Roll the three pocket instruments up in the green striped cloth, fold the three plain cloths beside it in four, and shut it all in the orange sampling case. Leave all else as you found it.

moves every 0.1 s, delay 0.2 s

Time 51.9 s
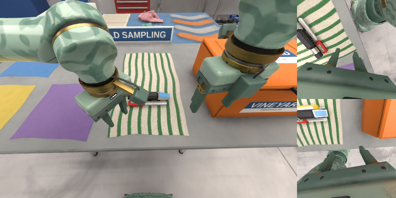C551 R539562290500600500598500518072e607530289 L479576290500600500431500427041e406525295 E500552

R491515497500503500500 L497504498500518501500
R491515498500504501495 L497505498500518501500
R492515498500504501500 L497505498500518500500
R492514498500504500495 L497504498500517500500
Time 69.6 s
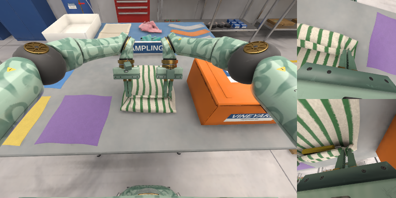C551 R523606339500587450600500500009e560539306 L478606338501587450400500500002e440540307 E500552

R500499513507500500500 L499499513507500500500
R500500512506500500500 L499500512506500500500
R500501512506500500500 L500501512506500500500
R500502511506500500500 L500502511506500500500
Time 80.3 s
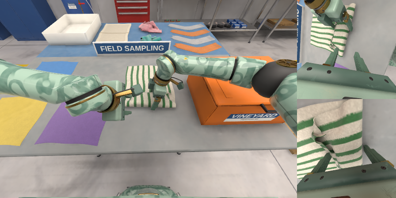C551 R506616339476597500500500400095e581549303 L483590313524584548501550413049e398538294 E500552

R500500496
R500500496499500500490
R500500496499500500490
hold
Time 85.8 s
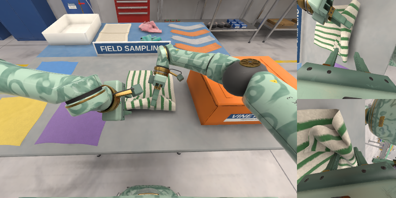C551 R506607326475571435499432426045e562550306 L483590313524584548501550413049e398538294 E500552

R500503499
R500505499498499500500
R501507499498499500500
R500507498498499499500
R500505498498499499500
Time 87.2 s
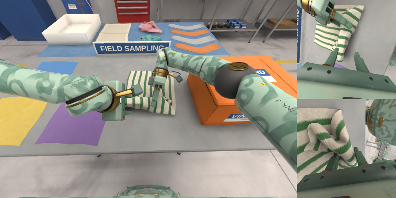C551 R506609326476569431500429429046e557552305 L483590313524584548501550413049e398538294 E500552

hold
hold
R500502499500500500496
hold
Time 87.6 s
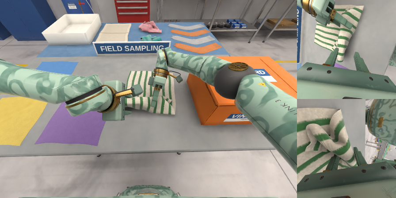C551 R506609326476568431500429429044e557552305 L483590313524584548501550413049e398538294 E500552

R500502499500500499496
hold
R500502499501499500496
hold
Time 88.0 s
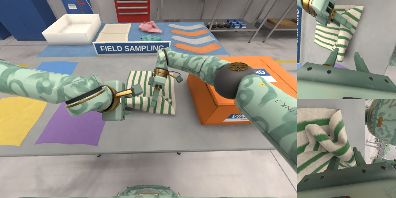C551 R505609326476568431500429430041e557552305 L483590313524584548501550413049e398538294 E500552

hold
R500502499500500499500
R500502499500500499510
R500501498501500499508
R500498497502500500506
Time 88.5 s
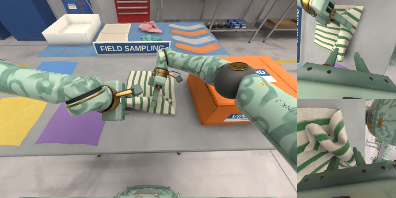C551 R506609326476568431501429429041e557552305 L483590313524584548501550413049e398538294 E500552

R501495496502500500500
R501495496502500500508
R500496496
R500497497501501500500
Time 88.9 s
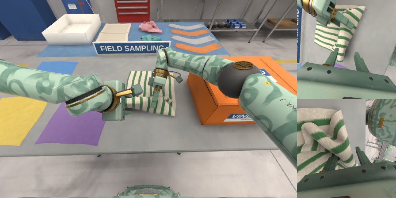C551 R506609325476570432500431428057e560551305 L483590313524584548501550413049e398538294 E500552

hold
hold
hold
hold
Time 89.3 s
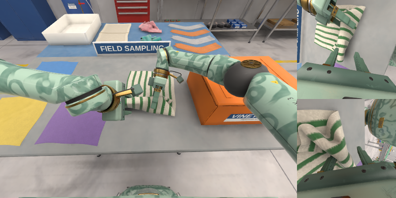C551 R506608324476571434500432427064e563550305 L483590313524584548501550413049e398538294 E500552

hold
R500498502503499500505
R501496505506499500511 L499499500499500500500
R501494508508500500500 L498498501498500500500
R501493509509501500505 L498498501497500500500
R501492509510500500500 L498499501497500500500
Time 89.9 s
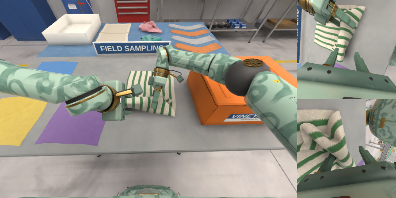C551 R506607325476574438500436423075e565549306 L483590313524585547501549413049e397538293 E500552

R502491509511500500500 L497499502496500500500
R503486510513500500500 L495499507493500500500
R505482510515500500500 L493500511490500500500
R507480510516500500500 L491500515487500500500
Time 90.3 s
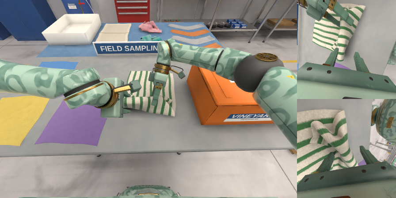C551 R506604329476583450500448414080e571544306 L482590315524587543501544410049e396538292 E500552

R507478509516500500493 L491500518486500500500
R508480507514500500500 L491499520486500500500
R508482505513500500494 L491500520486500500500
R509484504512500500500 L491500520487500500500
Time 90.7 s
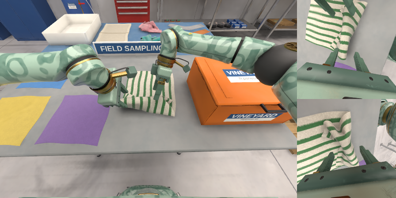C551 R509595333476592470500469405073e580537304 L478590322524594525501526403049e394538291 E500552

R509485503511499500493 L492500520488500500500
R508486503509499500500 L492499519489500499500
R506488503507500500500 L494499515491500499500
R504493501504500500500 L496499508495500500500
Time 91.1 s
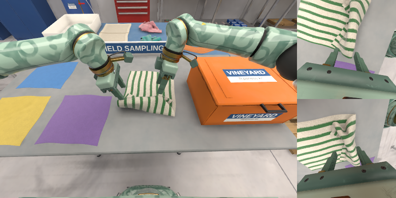C551 R513589335476596487500486401060e587533302 L474590330524597506500506400049e397538293 E500552

hold
hold
L500500499
hold
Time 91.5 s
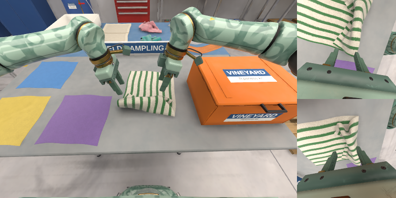C551 R514586336476597492501491400060e589532302 L473590333525597500500500400049e398537294 E500552

hold
hold
L500501500
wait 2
L500499499
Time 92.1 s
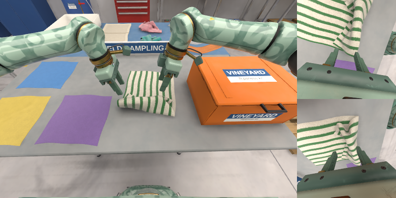C551 R514586336476597491501491400060e589532302 L473590334525597500500500400049e399538294 E500552

hold
R500500499501500500503 L504500498500500500508
R500500498 L512502495
R501500498502500500500 L519504492500500500509
R502500497503500500500 L524505490
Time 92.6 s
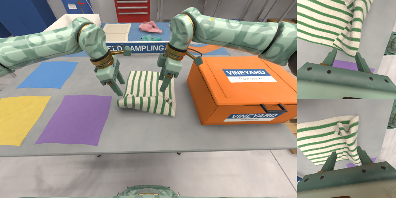C551 R514587336476597492501492400063e589532301 L475591333525597500500500400057e400538295 E500552

R502501496503500500505 L526506489499500500509
R502501496504500500500 L525508490
R501501496505500500505 L522509492500500500505
R500501495505500500500 L517511494
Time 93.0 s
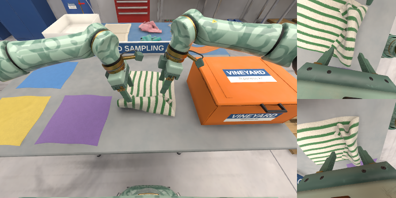C551 R515587334476597497501497400068e591532301 L486594329524597499500499400075e406540298 E500552

R500502493508500499508 L513515496
R499503491511500499500 L510519498e509508503
R498502490513500500506 L509520498
R499502489512500501500 L506519498
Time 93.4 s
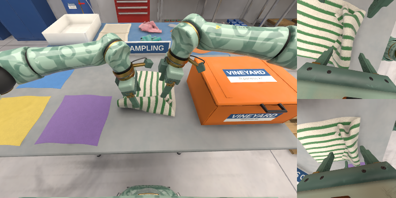C551 R515588332477597506501506400081e594532300 L491599327524597499500499400080e410543300 E500552

R500503488510500500503 L505518499
R502503489508500500500 L504516500
R502503489507500500504 L503514500
R502503488507500500500 L503512499
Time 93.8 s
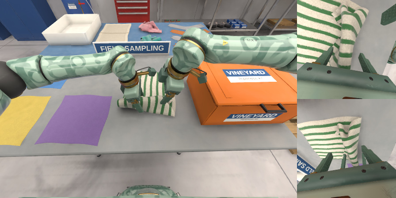C551 R515589327476594523501524403090e598533297 L494608327524597499500499400080e413548301 E500552

R502502489506500500504 L503511499500500500497
R502502491505500500500 L502510500
R501501493503500500500 L502507500
hold
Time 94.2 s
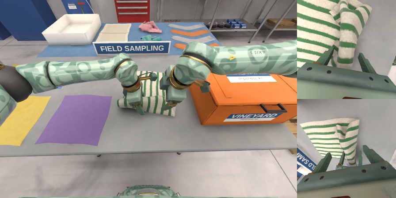C551 R516590324476592531500532405098e600533296 L495613327524597499500499400077e414550301 E500552

hold
hold
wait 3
R500500499501500500500 L500500499500500500492
hold
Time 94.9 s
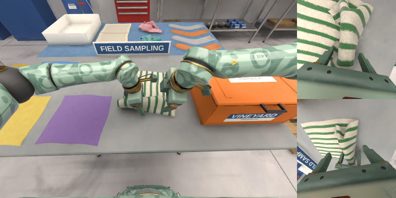C551 R516591322476591533500534406098e601533296 L496614327524597499500499400077e415551301 E500552

hold
hold
L500499500500500500490
hold
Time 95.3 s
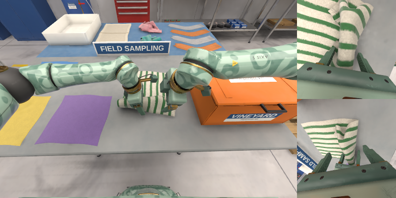C551 R516591322476591533500535406098e601533296 L496614327524597499500499400069e415551301 E500552

hold
L500500499501500500490
hold
hold
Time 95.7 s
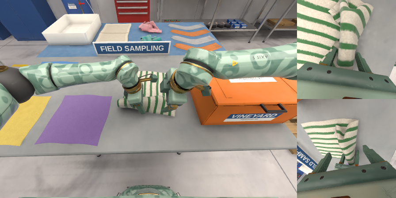C551 R516591322476591533500535406098e601533296 L496614327524597499500499400049e415551301 E500552

L499499500
L499499500500500500491
hold
hold
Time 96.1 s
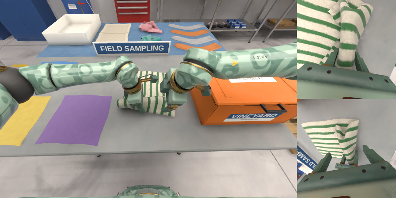C551 R516591322476591533500535406098e601533296 L495614327524597500500500400040e415551301 E500552

hold
hold
hold
hold
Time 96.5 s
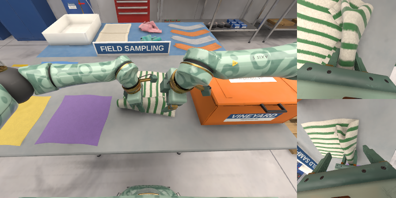C551 R516591322476591533500535406098e601533296 L495614327524597500500500400040e415551301 E500552

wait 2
L500500499500500500494
hold
L500499499500500500494
L500499500
L500499500500499500494
hold
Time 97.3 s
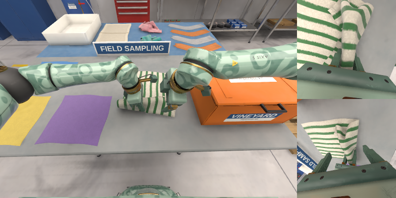C551 R516591322476591533500535406098e601533296 L495614327524597500500500400031e415551301 E500552

L500499499500500500500
hold
hold
hold
hold
